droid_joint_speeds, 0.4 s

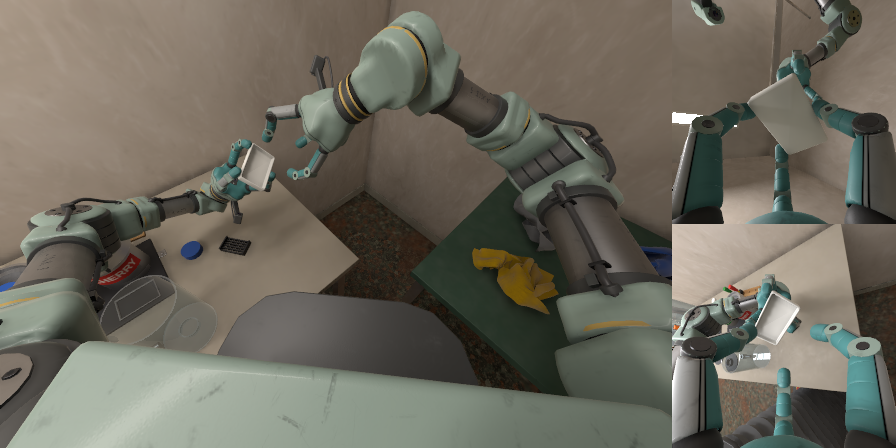R joints 85 16 -64 110 -122 81 -22, 454 136 1182, 15 72 -67, 11 -69 -72, 68, tips 0 -43 147, 37 21 147, -36 21 147. L joints 61 50 -93 73 -12 123 1, 460 225 1133, -16 -73 67, 11 -69 -72, 68, tips 0 44 147, 34 -24 148, -35 -24 148. Torso joints 421. Base. Camera 100 10 1446, 58 6 -81, 10 -100 0

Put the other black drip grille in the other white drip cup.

[-0.01, -0.03, -0.02, -0.02, -0.02, -0.02, 0.01, 0.52, 0.000, 0.000, 0.000, 0.000, 0.000, 0.000, 0.000, 0.000, 0.000, 0.00, 0.00, 0.00, 0.00, 0.00, 0.00, 0.00, 0.62, 0.000, 0.000, 0.000, 0.000, 0.000, 0.000, 0.000, 0.000, 0.000, 0.000, 0.000, 0.000, 0.000]
